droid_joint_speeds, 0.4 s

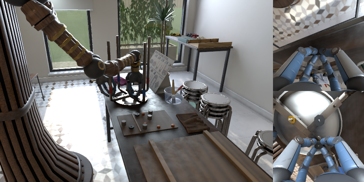R joints -3 35 -49 68 25 -92 116, 649 102 67, 0 0 -100, 37 -93 0, 24, tips 0 -22 177, 23 0 177, 0 22 177, -21 0 177. L joints 82 53 -135 115 21 -57 -6, 492 219 34, 35 -16 -92, -31 91 -27, 16, tips 0 18 179, 18 0 179, 0 -18 179, -18 0 179. Torso joints 500. Base. Camera 301 -1199 685, 24 88 -40, 96 -26 1

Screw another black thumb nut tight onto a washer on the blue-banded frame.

[-0.16, -0.09, 0.33, 0.00, -0.20, -0.05, 1.54, 0.95, 0.000, 0.000, 0.000, 0.000, 0.000, 0.000, 0.000, 0.000, 0.000, 0.000, 0.000, 0.000, 0.00, 0.00, 0.00, 0.00, 0.00, 0.00, 0.00, 0.91, 0.000, 0.000, 0.000, 0.000, 0.000, 0.000, 0.001, -0.002, 0.000, 0.000, 0.000, 0.000, 0.001, 0.000, 0.000, 0.000]
